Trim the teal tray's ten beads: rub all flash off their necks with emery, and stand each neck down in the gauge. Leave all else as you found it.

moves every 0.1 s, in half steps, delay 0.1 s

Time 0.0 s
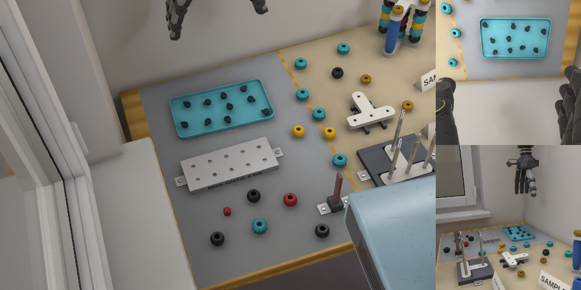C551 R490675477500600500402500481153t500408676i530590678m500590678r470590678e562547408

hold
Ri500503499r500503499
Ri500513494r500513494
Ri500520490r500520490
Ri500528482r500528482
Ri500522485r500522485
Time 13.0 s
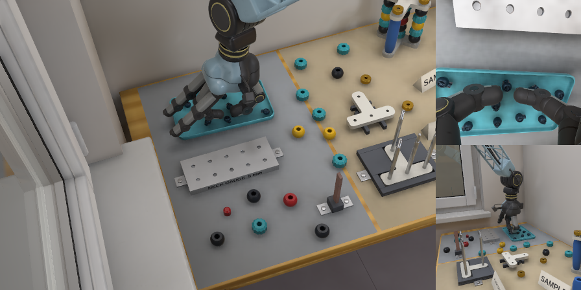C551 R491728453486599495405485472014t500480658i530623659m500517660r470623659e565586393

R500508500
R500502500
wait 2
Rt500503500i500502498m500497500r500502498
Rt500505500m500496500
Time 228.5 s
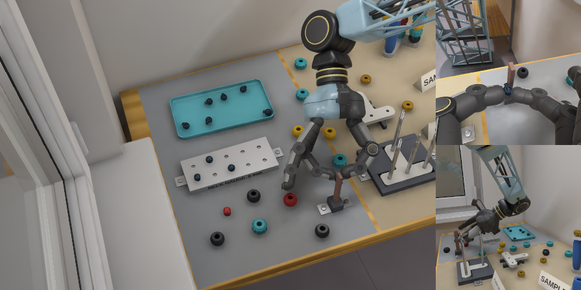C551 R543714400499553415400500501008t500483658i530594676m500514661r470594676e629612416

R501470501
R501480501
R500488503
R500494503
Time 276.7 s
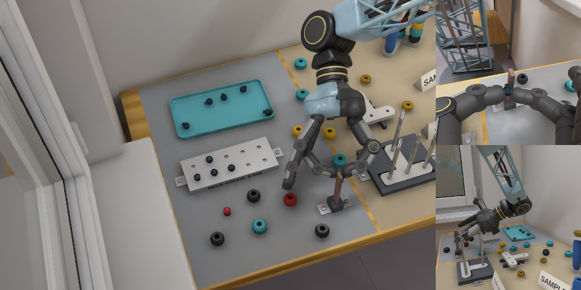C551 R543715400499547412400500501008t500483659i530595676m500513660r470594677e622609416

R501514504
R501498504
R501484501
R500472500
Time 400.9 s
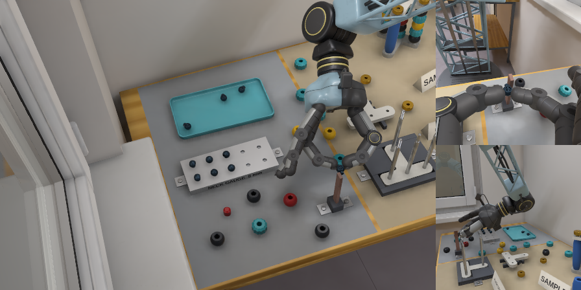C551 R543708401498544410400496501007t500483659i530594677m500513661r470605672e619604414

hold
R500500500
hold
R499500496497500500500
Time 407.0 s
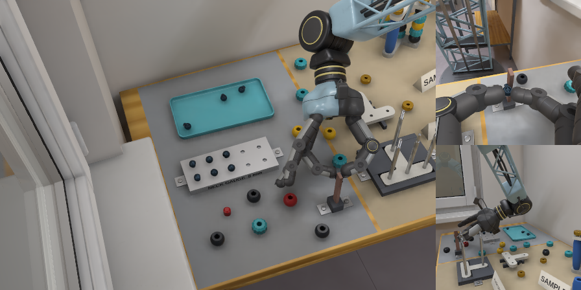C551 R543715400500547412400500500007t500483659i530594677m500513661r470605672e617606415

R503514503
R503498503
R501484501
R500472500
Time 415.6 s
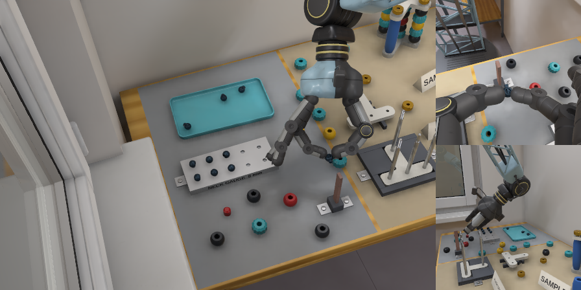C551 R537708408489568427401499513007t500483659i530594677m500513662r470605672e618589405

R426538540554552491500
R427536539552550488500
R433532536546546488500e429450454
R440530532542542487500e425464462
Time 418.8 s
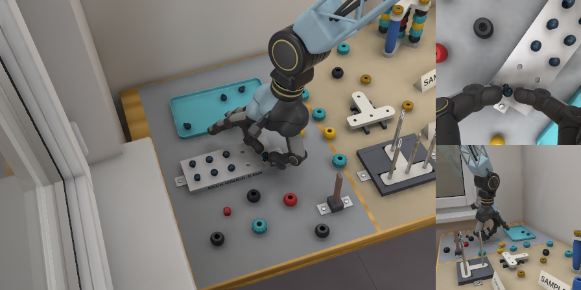C551 R510726424477597492425487565015t500480658i530619662m500517660r470619662e590571390

R504502504482482522500r500505496e572542550
R505502506476478527500i500503497
R504502504476478527500r500503497
R503500503482484522500
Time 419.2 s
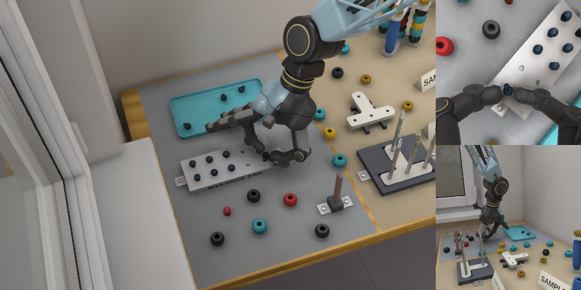C551 R511727425464590474418483555014t500480658i530623659m500517660r470622659e607583402

R501500501492492512500i500503497r500503497
hold
Rr500504496
hold
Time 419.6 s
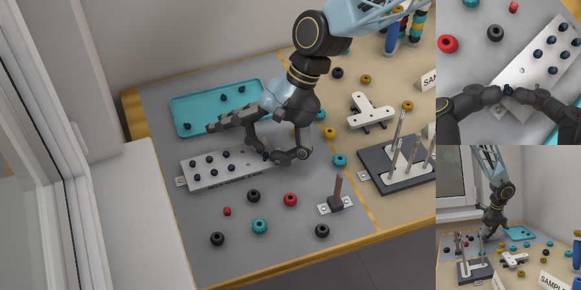C551 R511726425460587470417480552014t500480658i530622660m500517660r470622660e612587405

hold
Ri500503497r500503497
Rt500504500m500496500
Rt500505500m500495500r500503497
Rm500495500
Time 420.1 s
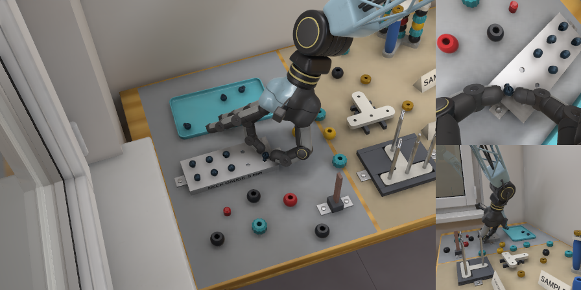C551 R511726425460587470417480553010t500482658i530621660m500515660r470621660e613587405

Rt500504500m500495500
Rt500500499m500497498
Rt500502498i500500499m500495496r500500499
Ri500496503m500495496r500496503
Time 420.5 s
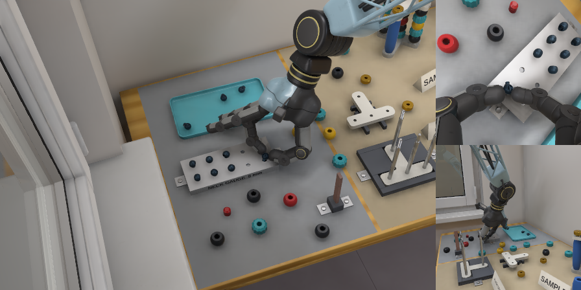C551 R511726425460587470417480553008t500483658i530620661m500514660r470620661e613587405

Rt500504498i500494505m500494497r500494504
R500490500i500496503r500496503
R500474500i500498501r500499501
R500474500i500498501r500501499
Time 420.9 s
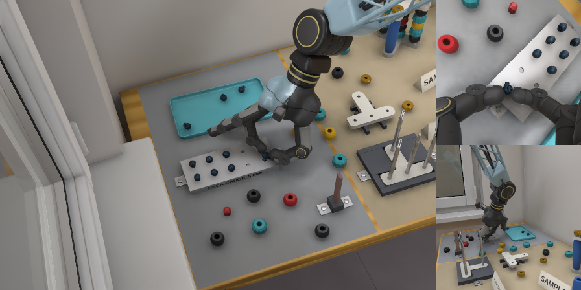C551 R511725425460587470417480553008t500483658i530613667m500514660r470610669e613587404

R500486500i500496502
Ri500494504
Ri500493504r500497502
Ri500494504r500495503
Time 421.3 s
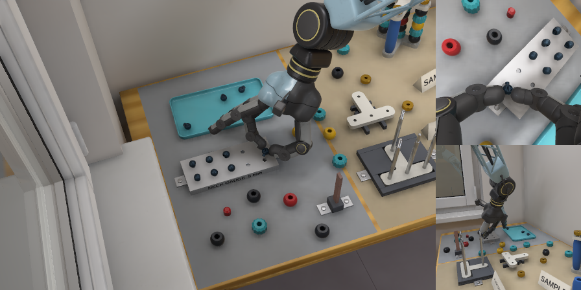C551 R511722425460587470417480553008t500483658i530607670m500514660r470611668e613585403

hold
Ri500496502
R500502500506500497500t500503498i500499500m500495498r500497501
R501506501515502492500i500501499
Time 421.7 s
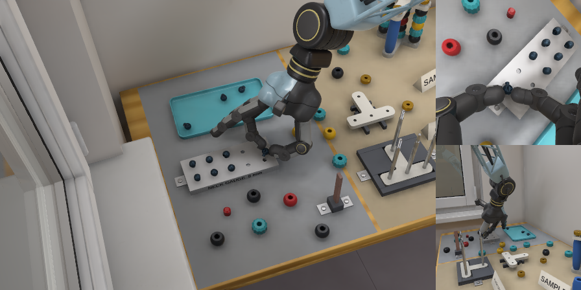C551 R511723425460587470417480553008t500483658i530602673m500514660r470606671e613585403

R501506499520504490500m500496498
R501506499520504490500i500503498r500501499
R501504501515504492500i500503498r500503499
Ri500503498r500504498
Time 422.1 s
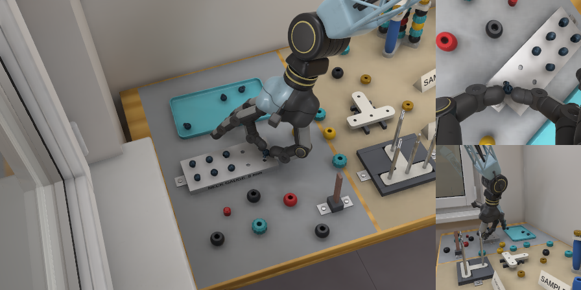C551 R511724425466592483417479552008t500483658i530604671m500514660r470604671e606578397

Ri500503498
R503500500i500503498r500502499
Rr500502499
Ri500502499
Rr500501499
R500502500501502499500
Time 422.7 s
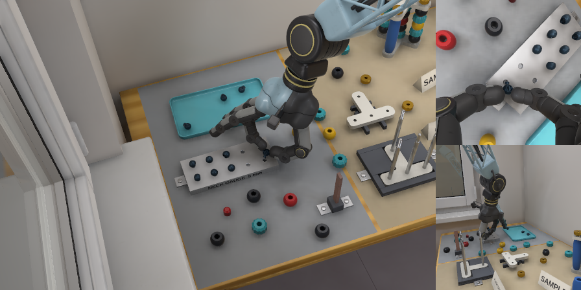C551 R511724425467593484417479552008t500483658i530609668m500514660r470609669e603576396

R501506499504504499500
R500510497506506500500
R500510497506506500500
R500506500
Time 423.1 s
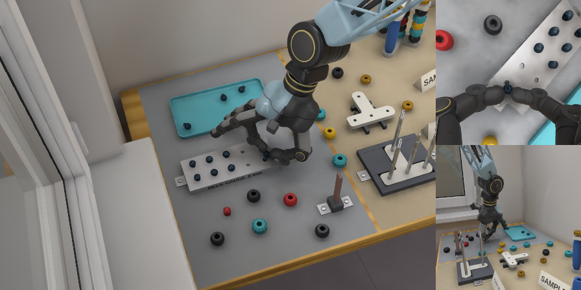C551 R511726425466593489419477555008t500483658i530609668m500514660r470610668e601575395

R500502500
hold
hold
Rt500502499i500501499m500497499
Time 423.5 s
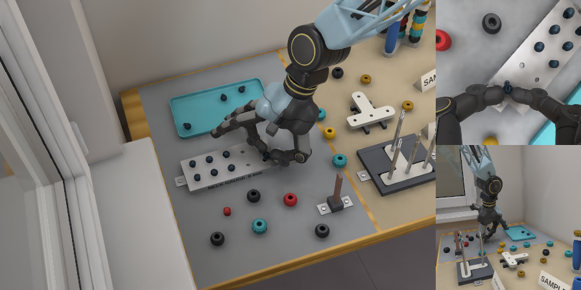C551 R511726425466594489420477555008t500483658i530609668m500514660r470610668e601575394

Rt500501499i500501500m500498499
Rt500499500i500500501m500500499
Ri500499500m500501500
Rt500499500
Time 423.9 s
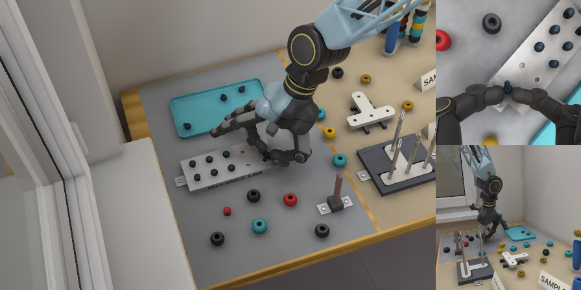C551 R511726425466594489420477555008t500482658i530611668m500514660r470610668e601575394

Rt500498500i500503497m500503500r500502499
Rt500498500i500508494m500504500r500508494
Ri500511492m500503500r500511492
Ri500515488r500511492
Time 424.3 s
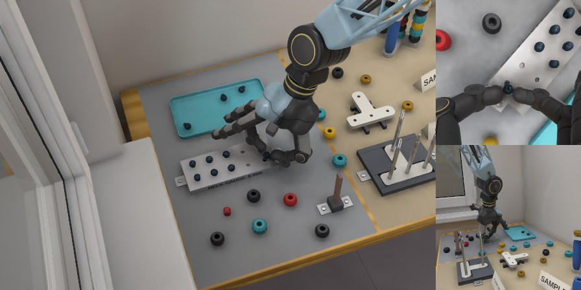C551 R511726425466594489420477555013t500481658i530610669m500517660r470616664e601575394

Ri500515488r500508494
Rr500504496
R500500500493504504500r500502498
R499502499481506509500
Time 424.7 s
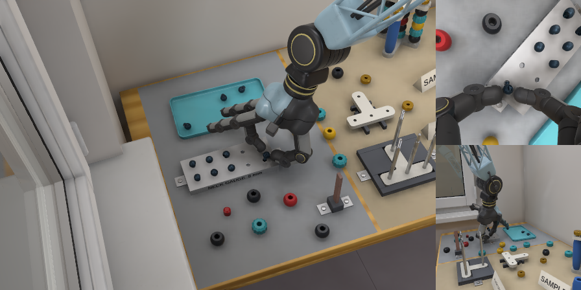C551 R511726425465593488420478556014t500480658i530623658m500517660r470621660e602575395

R500502500475506511500r500505496
R500502500477506513500
R499500499482504510500r500503497
hold
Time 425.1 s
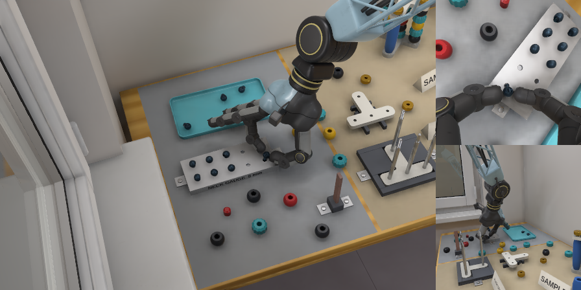C551 R511726425458587475424481562014t500480658i530624657m500517660r470625657e612584403

hold
hold
hold
R501500499499504496500
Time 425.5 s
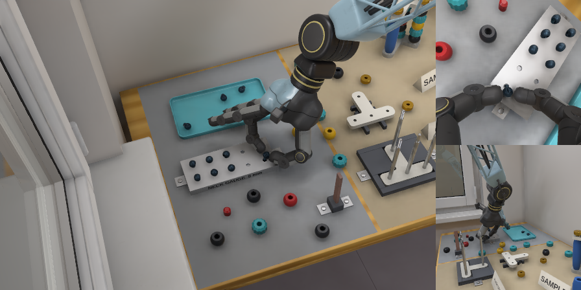C551 R511726425457587475424481563014t500480658i530624657m500517660r470625657e613585403

R500500500499506490500
R499500499499506490500
R500498500499506490500
R501498501
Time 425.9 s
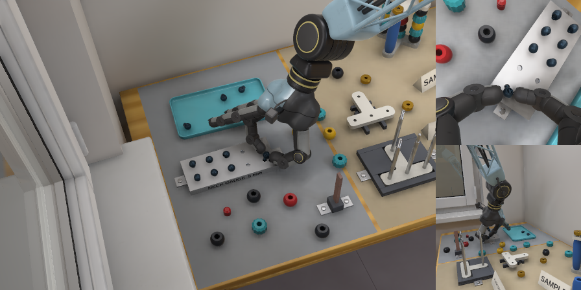C551 R511727425462589476426487566014t500480658i530624657m500517660r470625657e608582401

hold
hold
hold
hold
Rt500503500m500496500
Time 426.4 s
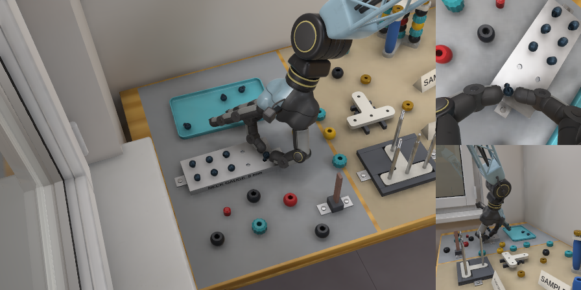C551 R511726425463590476427487567014t500480658i530624657m500517660r470625657e607582401

Rt500505500m500495500
Rm500495500
Rt500504500m500495500
Rt500500499m500497498r500499501
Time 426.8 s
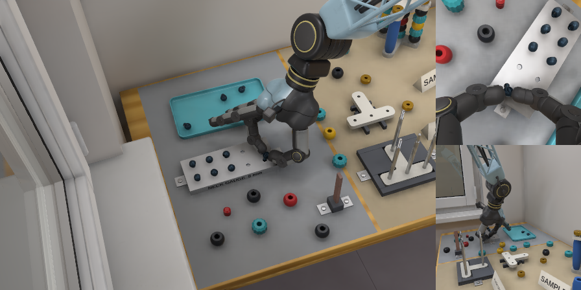C551 R511726425463590476426487567008t500483658i530624657m500515661r470625657e607582401

Rt500501498i500497503m500494496r500494505
Ri500493506r500493506
Rt500504498i500491508m500494497r500492506
R500492500i500492507r500492506
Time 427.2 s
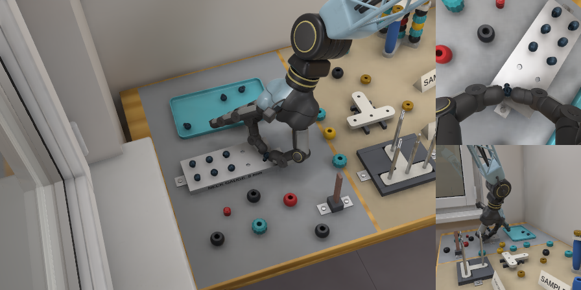C551 R511727425463590476426487567008t500482658i530619662m500513660r470618662e607582401

R500476500i500493505r500492506
R500472500r500492505
Ri500497502r500492505
Ri500494504r500492505
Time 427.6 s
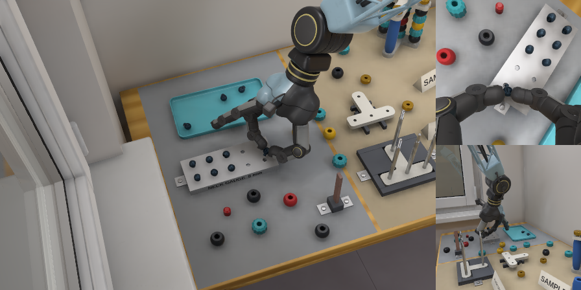C551 R511722425463590476427487567008t500483658i530612667m500514661r470609669e607579399

Ri500494504r500493504
Rr500493504
hold
hold
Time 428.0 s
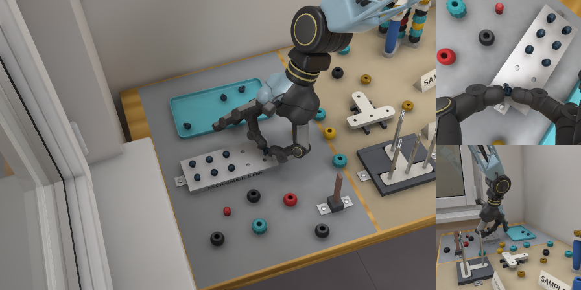C551 R511723425463590476426487567008t500483658i530607671m500514661r470602673e607579399

R490498495513504488500t500505497i500499500m500491495r500499500e456470472
R478496490524506476500t500508496i500498501m500488493r500499501e415448448
R470494484528506475500i500497502r500497501e403448440
R476496489525506477500i500494503r500496502e410456442
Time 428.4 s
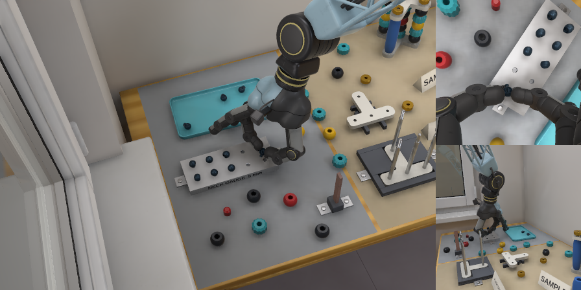C551 R508722423472595486427488567008t500483658i530605672m500514661r470600674e599574394

R482496492522504480500i500495502m500487493e412464442
R479496489522504480500i500497501r500498501e411470440
R479498489522504480500i500496502r500498501e412476439
R482502492522504480500i500495502e414484443
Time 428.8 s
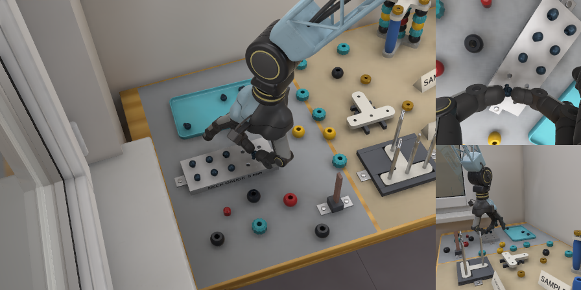C551 R504722422485599503428488568008t500483658i530600674m500514661r470596676e581567382

R483512493519504483500
R488514495513504488500
R494508497507502493500
R500500500
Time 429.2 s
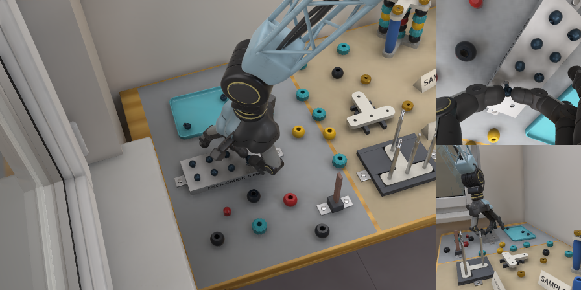C551 R501724421496599514428487569008t500483658i530594676m500514661r470595676e566565373

hold
hold
hold
hold
Re509504510
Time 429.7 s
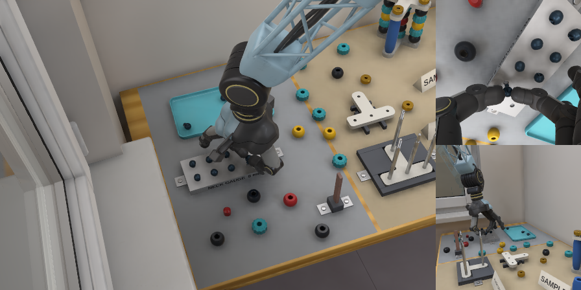C551 R502724421497599515428487569008t500483658i530594676m500514661r470595676e564565372

Re519506518
Re519506518
R500502500
R501508499501500499500
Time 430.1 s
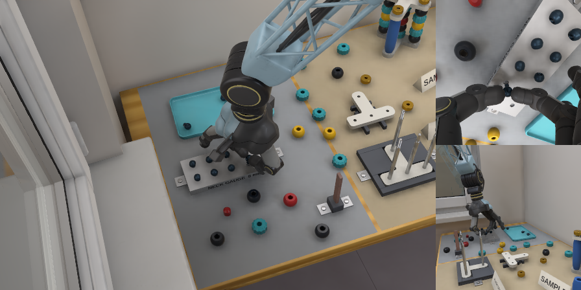C551 R502724421497599515428487569008t500483658i530594676m500514661r470595676e567566375

R501510499504500496500
R500508497507500493500
R499504499510502491500e466502480
R499502499513502488500
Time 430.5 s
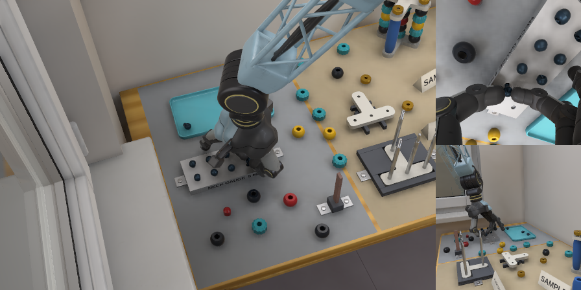C551 R502726421500598518428487568008t500483658i530594676m500514661r470595676e563566373

R499502499514502485500
R497500497514502485500
R497500497515502487500
R497500497515502487500
